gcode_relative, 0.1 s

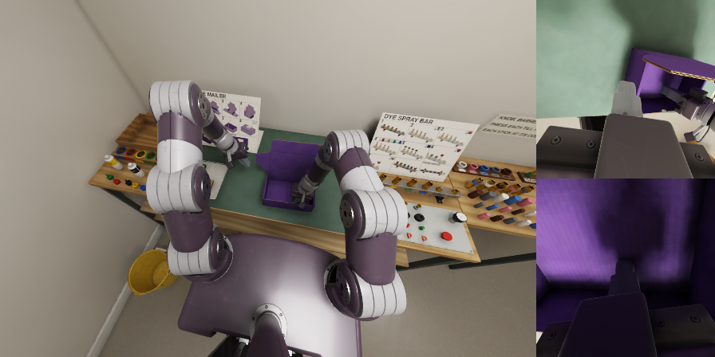R 407 -43 868, -4 22 -98, 7 -97 -22, 0. L 471 200 1025, 14 -38 -91, 8 -92 39, 0. Base. Camera 8 14 1681, 52 10 -85, 19 -98 0

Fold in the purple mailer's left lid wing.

T1 G91 G1 X0.1 Y0.3 Z0.0
T2 G91 G1 X1.1 Y2.0 Z1.2 A-0.2 B-0.4 C0.1 S0.0
